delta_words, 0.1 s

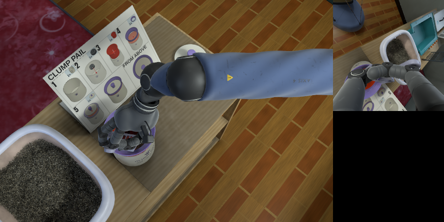R -126 820 250, -41 86 -32, -86 -48 -19, 0, tips 0 -3 165, 15 -25 121, -15 32 178. Base. Camera 1173, 0 92 40, 100 0 0

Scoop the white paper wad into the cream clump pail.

R left 30 up 12 near 16 tipnear 1 ccw 5t500506497i500500500m500484495 B500500500
